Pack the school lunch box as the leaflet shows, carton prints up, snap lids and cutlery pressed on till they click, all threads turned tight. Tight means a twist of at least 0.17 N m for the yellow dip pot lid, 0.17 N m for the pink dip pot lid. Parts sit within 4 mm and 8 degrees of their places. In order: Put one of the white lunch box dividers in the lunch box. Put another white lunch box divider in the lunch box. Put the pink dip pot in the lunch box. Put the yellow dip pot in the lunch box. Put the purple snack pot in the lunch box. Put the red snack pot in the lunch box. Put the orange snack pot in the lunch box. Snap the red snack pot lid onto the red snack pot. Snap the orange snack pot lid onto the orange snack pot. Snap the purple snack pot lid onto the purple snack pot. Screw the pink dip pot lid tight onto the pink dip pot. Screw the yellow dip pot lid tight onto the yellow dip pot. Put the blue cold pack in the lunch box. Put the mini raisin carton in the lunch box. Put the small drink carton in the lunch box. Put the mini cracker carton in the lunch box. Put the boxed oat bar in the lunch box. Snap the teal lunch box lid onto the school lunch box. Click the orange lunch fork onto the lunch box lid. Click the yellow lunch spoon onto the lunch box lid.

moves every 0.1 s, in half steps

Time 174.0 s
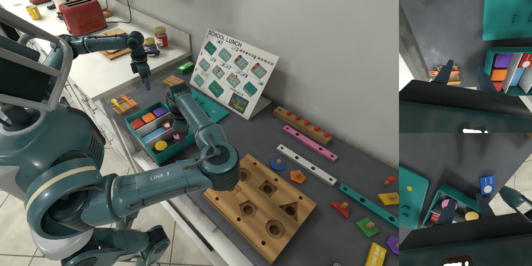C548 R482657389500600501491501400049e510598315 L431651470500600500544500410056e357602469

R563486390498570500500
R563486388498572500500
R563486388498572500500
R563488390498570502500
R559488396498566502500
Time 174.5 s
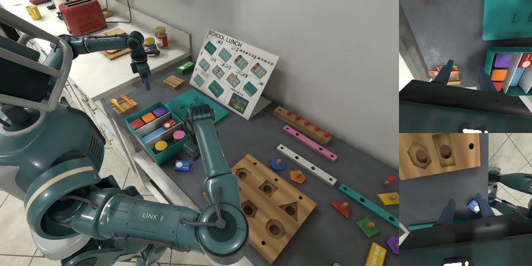C548 R500653356500600501427501431049e508599281 L431651470500600500544500410056e357602469

R552488406498560500500
R538492431498544500500
R525494456498528500500
R515498479498514500500
R506500494e498494498
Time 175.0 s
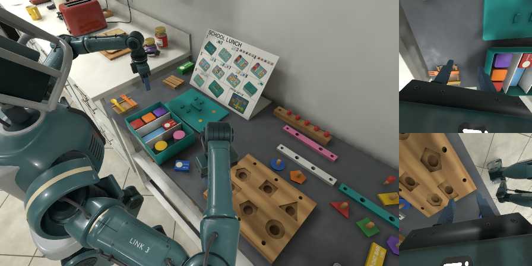C548 R509651340500600501408500462049e502601265 L431651470500600500544500410056e357602469

hold
hold
hold
hold
B499501497
B498506487
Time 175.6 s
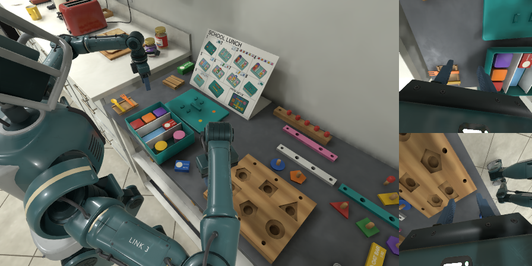C548 R509651339500600500408500462049e501600265 L432651470500600500544500410056e357602469

B496513473
B494520460
B492526448
B491530439
B490533432
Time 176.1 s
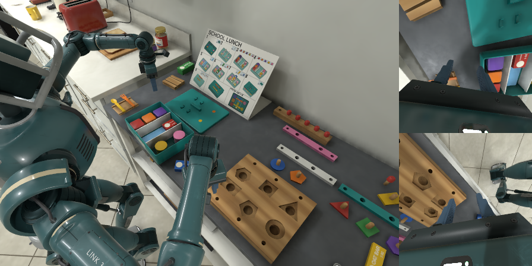C548 R498651327500600500403500477049e479600255 L442651468500600500529500404056e369602479

B490535429
B490535429
B490534432
B491531437
B492526445
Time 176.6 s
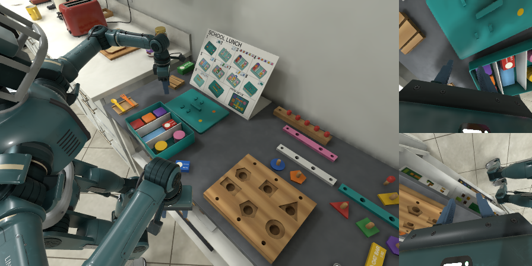C548 R477651311500600500400500503049e439601247 L459651462500600500503500400056e390602492

B493521456
B495514470
B498508484
hold
hold
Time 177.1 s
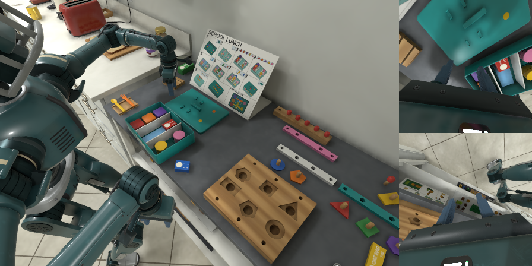C548 R468651307500600500401500513049e424600246 L465651458500600500493500400056e400602495

hold
hold
hold
L504502530502492496508
L508504564503482492500
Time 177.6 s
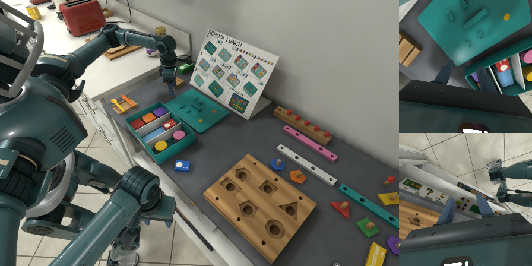C548 R468651307500600500401500512049e424600246 L465651461501600501496501400059e398602495

L510508594503472488500
L514510613505468486500
L514510623507466486500
L514510623507464486500
L514510625507464484500e472500508
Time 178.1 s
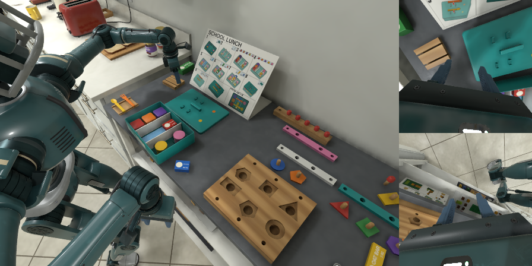C548 R468651307500600500401500512049e424600246 L468654490512599507525504403064e388605499

L514508627507464484500
L514506627507464484500
L514508627507464484500
L514510627507462484500
L514512625507464484500
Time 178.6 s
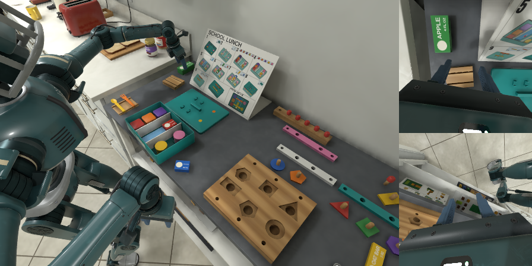C548 R468651307500600500401500512049e424601246 L471656525522596518557502418064e386606500

L514518621507466486500
L513528609507472487500e537508490
L511538571505484492500e533510490
L507542538e526512492
L505530514
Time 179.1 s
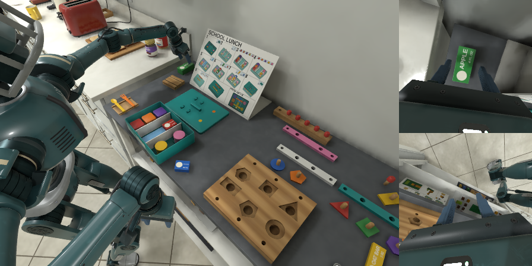C548 R468651307500600500401500512049e424601246 L474664548526593527573500431064e394609497

hold
hold
hold
hold
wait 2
L498522496
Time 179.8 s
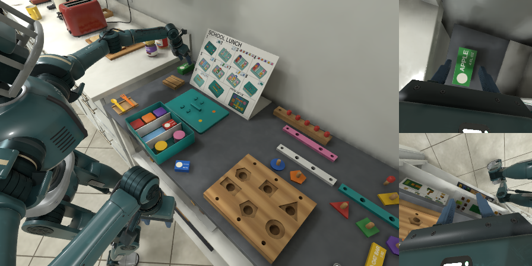C548 R468651307500600500401500512049e424601246 L474666549526593527572500431064e395609497

L498544494
L500546494
L502534498
L500518500
hold
